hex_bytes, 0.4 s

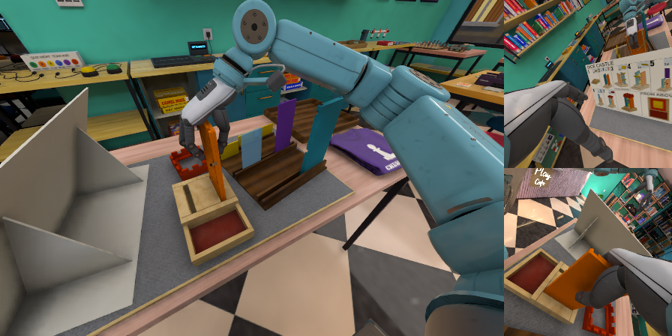R -90 215 293, -2 100 -1, -91 -2 -41, 24, tips 15 27 125, 21 66 125, 4 66 125. L -555 50 80, 11 99 1, -29 4 -96, 96, tips 15 12 123, 21 -106 124, 4 -106 125. Base. Head -28 42. Camera 1143, 0 67 74, 100 0 0

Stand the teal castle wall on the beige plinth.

8018047B1800800800BFC8008008008008008008008008008037FE7F0800800800000800800800800800800800800800800800800800800
